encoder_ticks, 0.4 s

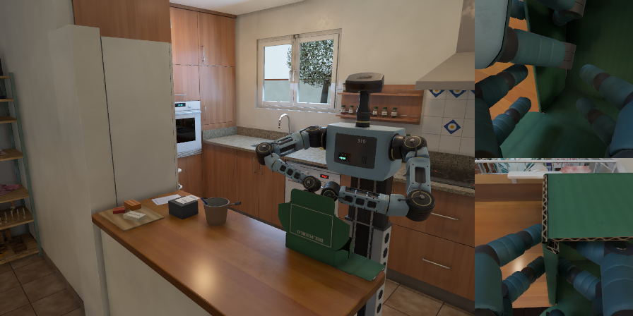R joints 72 39 -108 126 34 -75 8, 388 -86 980, 42 5 -91, -3 100 3, 2, tips 18 -12 128, 19 6 127, -19 6 127, -19 -12 129. L joints 50 26 -71 102 63 -65 -24, 428 -56 1023, 8 -53 -84, 3 85 -53, 46, tips 18 31 131, 19 -31 131, -19 -31 131, -19 31 131. Torso joints 864. Base. Camera 1491 662 1627, -67 -70 -23, -72 69 -1
2862,2496,816,3479,2438,1192,2139,2,18,-12,128,19,6,127,-19,6,127,-19,-12,129,2612,2345,1246,3213,2759,1312,1775,46,18,31,131,19,-31,131,-19,-31,131,-19,31,131,864,0,0,2048

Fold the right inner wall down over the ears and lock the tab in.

2857,2497,810,3471,2436,1200,2136,0,18,9,117,19,-23,106,-19,-23,106,-19,20,107,2613,2341,1245,3206,2760,1313,1772,46,18,31,131,19,-31,131,-19,-31,131,-19,31,131,863,0,0,2048
